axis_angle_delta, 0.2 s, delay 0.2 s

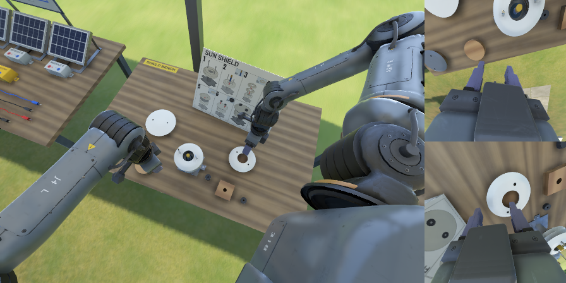R 226 -381 83, -1 21 -98, -3 98 21, 62. L 464 -71 217, 8 -2 -100, -97 23 -8, 48. Camera 194 -47 831, 22 -32 -92, -82 -57 0

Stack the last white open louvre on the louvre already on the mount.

right position: -0.1 0.1 -0.3; rotation: 0.02 -0.77 -0.63 0.2
left position: 4.5 3.4 -1.6; rotation: 0.01 0.13 0.99 29.1; gripper: 8.0
